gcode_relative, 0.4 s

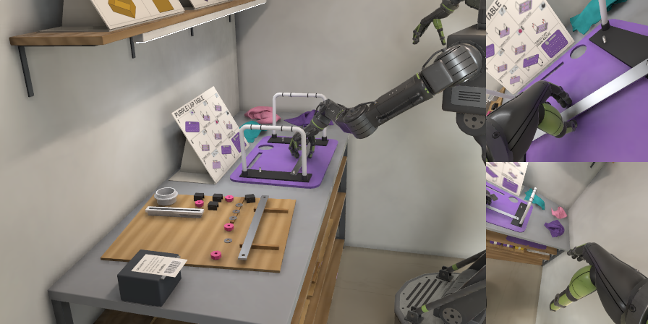R 353 -342 414, -2 -1 -100, 100 -1 -2, 96, tips 15 -12 123, 21 106 124, 4 106 125, -13 107 122, -28 104 102. L 635 157 25, 0 -1 -100, -93 -38 0, 35, tips 15 -22 125, 23 -71 125, 6 -71 125, -10 -40 62, -22 -40 55. Base. Camera -409 1734 742, 61 -70 -36, -77 -64 -5

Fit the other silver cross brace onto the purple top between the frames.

T2 G91 G1 X0.0 Y0.1 Z18.7 A0.0 B0.0 C0.0 S34.3
T2 M100 (thumb) -0.2 -1.3 0.0
T2 M100 (ring) 0.0 -0.1 1.5
T2 M100 (little) -0.3 -0.3 2.3
